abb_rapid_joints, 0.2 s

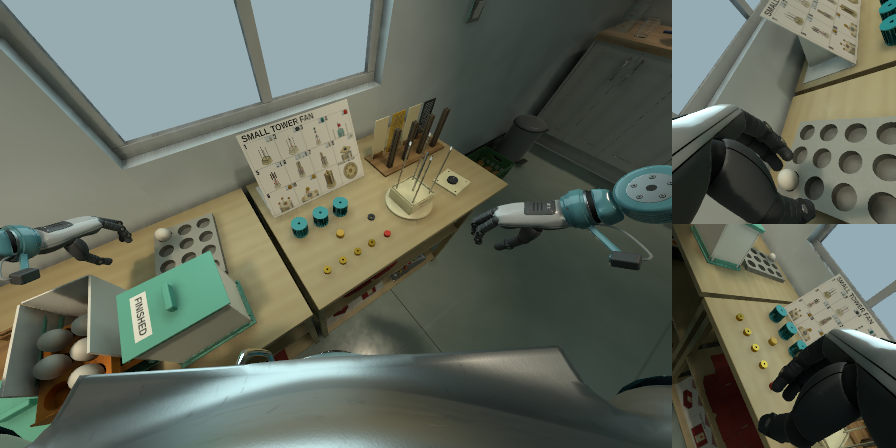R joints 1 104 -26 119 129 -31 -63, 340 -353 253, 3 2 -100, 51 86 3, 25, tips 15 27 125, 21 67 125, 5 67 125. L joints -12 56 23 95 77 -61 -30, 400 515 197, 5 -2 -100, -95 29 -5, 44, tips 15 -17 125, 21 -77 125, 4 -76 126. Torso joints 409. Base. Head -3 55. Camera 109 -4 675, 57 -3 -82, -5 -100 0
T_ROB_R: MoveAbsJ [1.3,103.8,-25.8,119.3,129.0,-31.1,-62.8], vmax, fine, tool0;
T_ROB_R: g_MoveTo 25.3;
T_ROB_R: Set_thumb [14.7,26.6,124.7];
T_ROB_R: Set_index [20.9,66.6,125.3];
T_ROB_R: Set_middle [4.5,67.3,124.9];
T_ROB_L: MoveAbsJ [-12.1,56.2,23.2,94.8,76.6,-61.0,-29.6], vmax, fine, tool0;
T_ROB_L: g_MoveTo 44.2;
T_ROB_L: Set_thumb [15.4,-17.2,124.8];
T_ROB_L: Set_index [21.2,-76.7,125.3];
T_ROB_L: Set_middle [4.1,-76.2,125.5];
Set_torso [409.4];
Set_base [0.0,0.0,0.0];
Set_head [-3.1,54.9];

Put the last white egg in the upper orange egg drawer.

T_ROB_R: MoveAbsJ [1.3,103.7,-25.8,119.3,129.1,-31.1,-62.9], vmax, fine, tool0;
T_ROB_R: g_MoveTo 25.5;
T_ROB_R: Set_thumb [14.8,26.4,123.9];
T_ROB_R: Set_index [20.8,66.7,125.2];
T_ROB_R: Set_middle [4.6,67.3,124.9];
T_ROB_L: MoveAbsJ [0.5,54.5,11.0,86.2,67.5,-54.9,-21.1], vmax, fine, tool0;
T_ROB_L: g_MoveTo 49.1;
T_ROB_L: Set_thumb [15.4,-14.2,124.8];
T_ROB_L: Set_index [21.2,-79.7,125.3];
T_ROB_L: Set_middle [4.1,-79.6,125.5];
Set_base [-0.2,0.2,0.0];
